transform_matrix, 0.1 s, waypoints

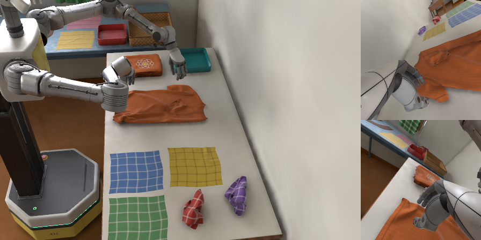R 498 90 92, 1 2 -100, 22 97 2, 37, tips 14 24 134, 25 77 135, 6 77 135, -11 78 131. L 771 164 86, 0 -1 -100, -49 87 -1, 36, tips 14 -24 134, 25 -77 136, 6 -77 135, -11 -77 132. Base. Camera 544 -1497 1288, 11 73 -68, 99 -14 2
right matrix: -0.975 0.224 0.006 0.498 0.224 0.974 0.018 0.090 -0.002 0.018 -1.000 0.092; gripper: 0.037; thumb: 0.014 0.024 0.134; index: 0.025 0.077 0.135; middle: 0.006 0.077 0.135; ring: -0.011 0.078 0.131
left matrix: -0.870 -0.493 0.002 0.771 -0.493 0.870 -0.014 0.164 0.006 -0.013 -1.000 0.086; gripper: 0.036; thumb: 0.014 -0.024 0.134; index: 0.025 -0.077 0.136; middle: 0.006 -0.077 0.135; ring: -0.011 -0.077 0.132
base: 0.000 0.000 0.000

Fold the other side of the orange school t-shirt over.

right matrix: -0.991 0.132 -0.002 0.476 0.132 0.991 0.030 0.123 0.006 0.029 -1.000 0.069; index: 0.025 0.078 0.135
left matrix: -0.870 -0.493 -0.003 0.800 -0.493 0.870 -0.004 0.157 0.005 -0.002 -1.000 0.068; gripper: 0.037; thumb: 0.014 -0.025 0.134; middle: 0.006 -0.078 0.135
base: 0.001 0.000 0.000
